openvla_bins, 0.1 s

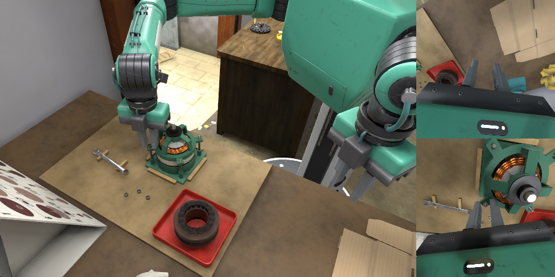R -150 11 745, -2 72 69, 98 16 -14, 17. L 232 77 482, -1 72 70, 46 62 -63, 30. Base. Camera 1446, 2 -72 -69

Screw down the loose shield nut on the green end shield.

128 128 128 129 96 97 40 128 128 128 128 128 128 69 128 128 128
